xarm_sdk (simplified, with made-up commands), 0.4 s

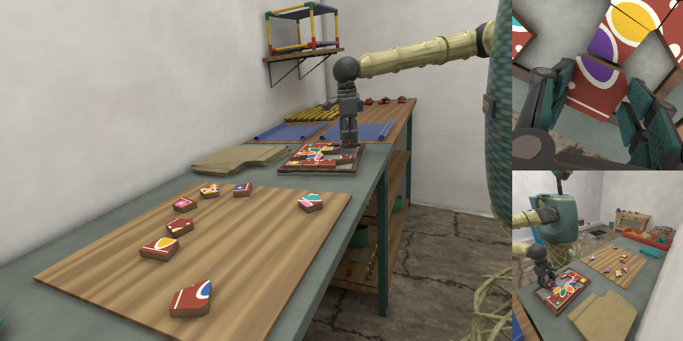R 481 -530 61, 1 -1 -100, 23 -97 1, 59. Base. Camera 328 579 344, 41 -86 -31, -91 -38 -13
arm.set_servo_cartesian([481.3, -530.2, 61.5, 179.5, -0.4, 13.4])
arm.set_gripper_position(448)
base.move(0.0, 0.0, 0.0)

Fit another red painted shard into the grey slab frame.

arm.set_servo_cartesian([481.4, -530.7, 52.2, 179.5, -0.4, 13.4])
arm.set_gripper_position(362)
base.move(0.1, 0.0, 0.0)
